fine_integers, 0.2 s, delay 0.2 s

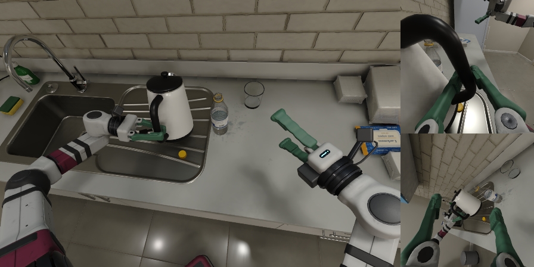R 577 198 335, 11 97 -23, 21 -25 -95, 100. L 372 468 199, 70 -70 -15, -63 -70 33, 14. Camera 332 88 741, 21 47 -86, 81 -58 -12
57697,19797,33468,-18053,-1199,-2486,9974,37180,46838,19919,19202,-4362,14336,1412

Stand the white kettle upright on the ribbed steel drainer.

57522,19564,33605,-18029,-1207,-2503,10000,35385,49422,15447,20050,-5364,16549,15
